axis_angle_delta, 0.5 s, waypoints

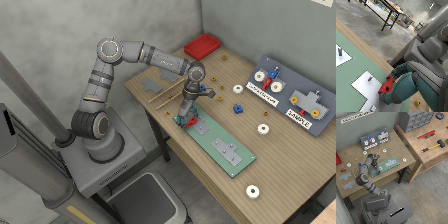R 388 -122 41, 12 -12 -99, -99 0 -12, 43, tips 12 11 105, 18 66 105, 4 66 105. Base. Camera 70 -662 891, 25 59 -77, 80 -57 -17

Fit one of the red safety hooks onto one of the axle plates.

position: 0.2 -0.2 -0.3; rotation: 0.70 0.71 0.00 6.7; gripper: 2.8; thumb: 0.3 2.1 -0.4; index: 0.0 -1.5 -0.3; middle: 0.0 -0.8 -0.2
base: 0.0 0.0 0.0
